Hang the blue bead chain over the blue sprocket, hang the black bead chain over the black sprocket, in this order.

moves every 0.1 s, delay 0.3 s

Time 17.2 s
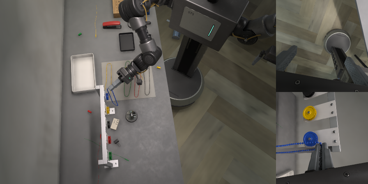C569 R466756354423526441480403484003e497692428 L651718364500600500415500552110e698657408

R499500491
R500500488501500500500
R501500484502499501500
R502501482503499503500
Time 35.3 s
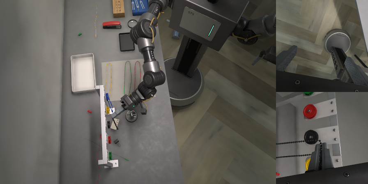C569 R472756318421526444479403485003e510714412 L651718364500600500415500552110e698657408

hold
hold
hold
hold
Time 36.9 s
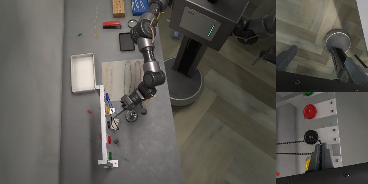C569 R472755318421526444479403485003e510714412 L651718364500600500415500552110e698657408

hold
hold
hold
hold
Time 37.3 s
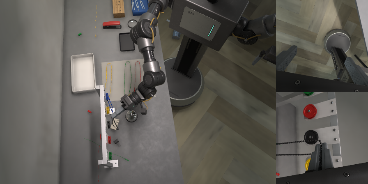C569 R472756318421526444479403485003e510714412 L651718364500600500415500552110e698657408

hold
R498500498
R497500497
R497500496
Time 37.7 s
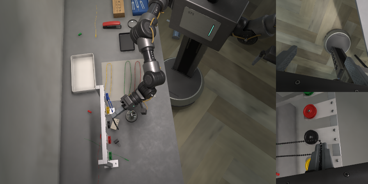C569 R472755318421526444479403485003e510714412 L651718364500600500415500552110e698657408

R497500496
R497500497
R497501497
R496500497
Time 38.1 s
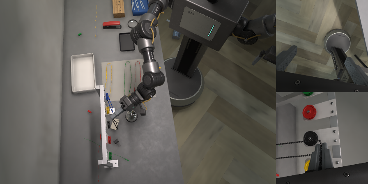C569 R470755316421526444479403485003e510715412 L651718364500600500415500552110e698657408

R496500496
R497500496
R497501495
R499500493
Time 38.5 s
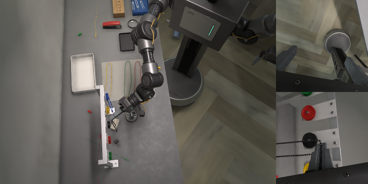C569 R469756315421526444479403485003e511716411 L651718364500600500415500552110e698657408

R500500490
R501500486502499501500e511514492
R501501482504498503500e514520491
R502503480507498505500e523527489
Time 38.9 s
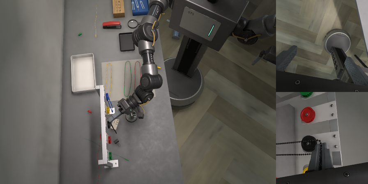C569 R468756313421526444479403485003e512718410 L651718364500600500415500552110e698657408

R502505480509497507500e531531488
R502511484512496509500e529532490
R501516489514495511500e521529494
R499521495515494512500e506521498
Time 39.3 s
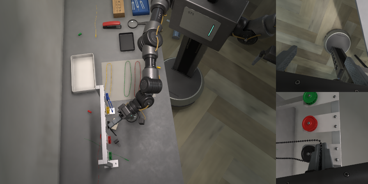C569 R469757305421527444483404477003e519725407 L651718364500600500415500552110e698657408

R497522499515494512500e498515500
R497520500514495510500e495512501
R499517500512497508500e495511501
R500509500507498505500e495505501
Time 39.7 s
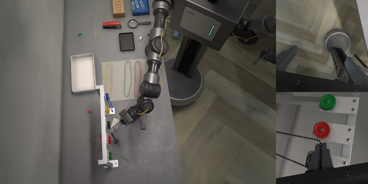C569 R469763301421526444500409458003e528737404 L651718364500600500415500552110e698657408

Re497501500
R500500500
R500500500
hold
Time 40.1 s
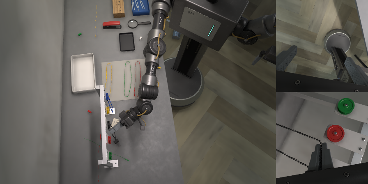C569 R468769301421526444511417446003e525740405 L651718364500600500415500552110e699657408

hold
hold
hold
hold
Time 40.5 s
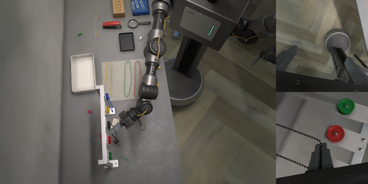C569 R468769301421526444511417446003e526741404 L651718364500600500415500552110e699657408

hold
hold
hold
hold
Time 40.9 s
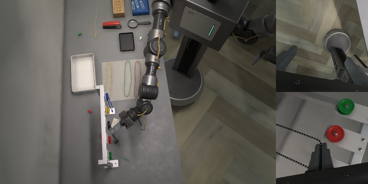C569 R469769301421526444511417446003e526741404 L651718364500600500415500552110e699657408

hold
hold
hold
hold
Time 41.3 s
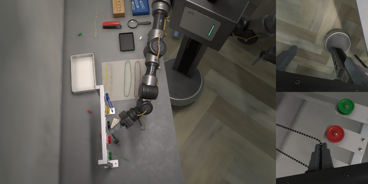C569 R469769301421526444511417446003e526741404 L651718364500600500415500552110e699657408

hold
hold
hold
hold
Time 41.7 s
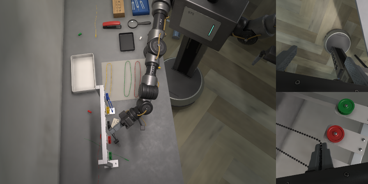C569 R469769301421526444511417446003e526741404 L651718364500600500415500552110e699657408

hold
hold
hold
hold
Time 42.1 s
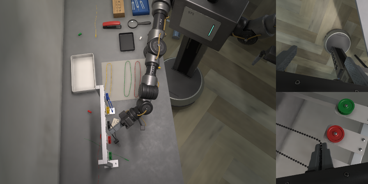C569 R469769301421526444511417446003e526741404 L651718364500600500415500552110e699657408

hold
hold
hold
hold
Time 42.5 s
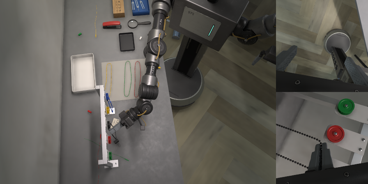C569 R469769301421526444511417446003e526741404 L651718364500600500415500552110e699657408

hold
hold
hold
hold
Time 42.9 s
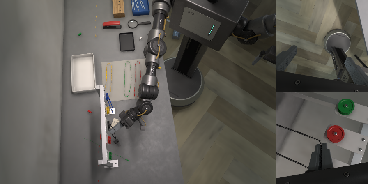C569 R469769301421526444511417446003e526741404 L651718364500600500415500552110e699657408

hold
hold
hold
hold
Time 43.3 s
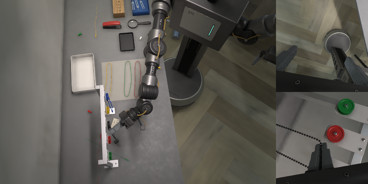C569 R469769301421526444511417446003e526741404 L651718364500600500415500552110e699657408

hold
hold
hold
hold
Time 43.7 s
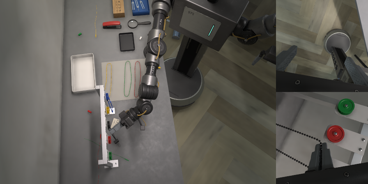C569 R469769301421526444511417446003e526741404 L651718364500600500415500552110e699657408

hold
hold
hold
hold
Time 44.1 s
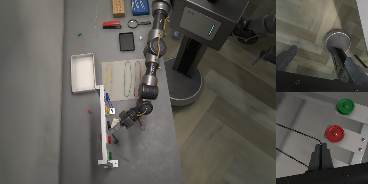C569 R469769301421526444511417446003e526741404 L651718364500600500415500552110e699657408

hold
hold
R500500500500500500515
hold
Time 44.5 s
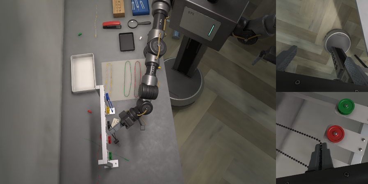C569 R469769301421526444511417446003e526741404 L651718364500600500415500552110e699657408

hold
hold
hold
R504501502e492496501
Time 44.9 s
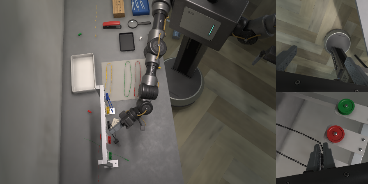C569 R469769301421526444511417446018e526741404 L651718364500600500415500552110e699657408

R509502504500500500532e483492503
R516505507500501498500e483490504
R522508510500501495500e489489503
R526511511500502489500e495491501
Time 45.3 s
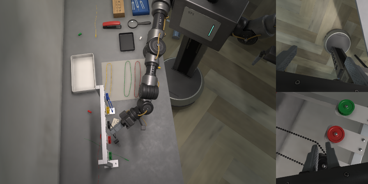C569 R470770302421526444511417446032e523739405 L651718364500600500415500552110e698657408

R525513511501504484500e503494499
R524514510502506479500e509496498
R523516510502506478500e512495497
R520516510502505480500
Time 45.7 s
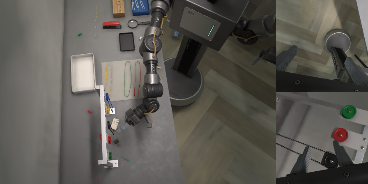C569 R478773305423534445502416446050e520736406 L651718364500600500415500552110e698657408

R516511508501504484500
R511507505501503489500
hold
R501501501
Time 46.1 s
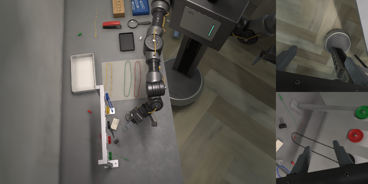C569 R487779309432555452474421445050e523734405 L651718364500600500415500552110e699657408

hold
hold
hold
hold
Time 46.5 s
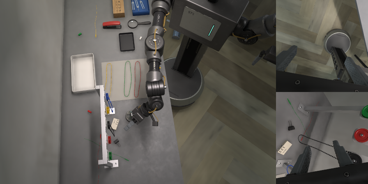C569 R489780310435560454468423445050e524734405 L651718364500600500415500552110e699657408

hold
hold
hold
hold
